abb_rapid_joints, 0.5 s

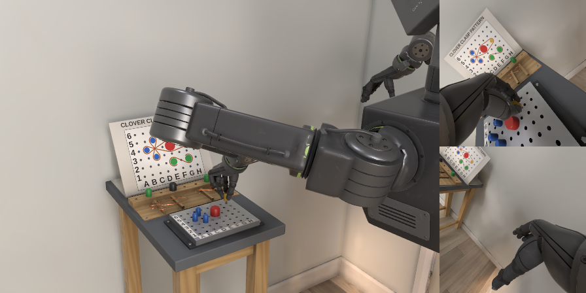R joints -61 78 87 125 86 -81 24, 387 -416 1033, 0 0 -100, 100 0 0, 81, tips 13 -10 103, 18 89 104, 3 90 105, -11 90 102, -24 88 86. L joints 104 34 -122 115 48 -56 90, 514 84 845, 1 0 -100, -99 17 -1, 4, tips 13 -32 105, 20 -48 105, 5 -49 105, -8 -35 48, -18 -35 43. Torso joints 643. Base. Camera -249 802 1378, 69 -63 -35, -67 -74 1
T_ROB_R: MoveAbsJ [-60.6,78.1,87.4,125.2,85.5,-80.9,23.6], vmax, fine, tool0;
T_ROB_R: g_MoveTo 80.6;
T_ROB_R: Set_thumb [12.5,-10.3,103.3];
T_ROB_R: Set_index [17.8,89.0,104.3];
T_ROB_R: Set_middle [3.3,89.6,105.3];
T_ROB_R: Set_ring [-10.5,89.9,102.2];
T_ROB_R: Set_little [-23.7,87.8,85.8];
T_ROB_L: MoveAbsJ [104.1,34.1,-122.4,115.1,47.7,-55.6,90.4], vmax, fine, tool0;
T_ROB_L: g_MoveTo 3.9;
T_ROB_L: Set_thumb [13.1,-31.9,104.6];
T_ROB_L: Set_index [19.6,-47.9,105.4];
T_ROB_L: Set_middle [5.3,-48.9,105.4];
T_ROB_L: Set_ring [-8.1,-35.2,47.5];
T_ROB_L: Set_little [-18.2,-34.6,42.9];
Set_torso [642.6];
Set_base [0.0,0.0,0.0];

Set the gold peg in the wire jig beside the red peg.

T_ROB_R: MoveAbsJ [-60.7,77.9,87.2,125.4,85.3,-80.6,23.7], vmax, fine, tool0;
T_ROB_L: MoveAbsJ [102.4,34.0,-123.0,115.7,45.5,-55.8,92.0], vmax, fine, tool0;
T_ROB_L: g_MoveTo 0.0;
T_ROB_L: Set_thumb [14.1,-43.4,100.6];
T_ROB_L: Set_index [18.3,-41.9,103.3];
T_ROB_L: Set_middle [5.0,-42.7,102.8];
T_ROB_L: Set_ring [-8.2,-35.1,47.7];
T_ROB_L: Set_little [-17.9,-34.7,42.8];
Set_torso [644.0];
Set_base [0.0,0.1,0.0];
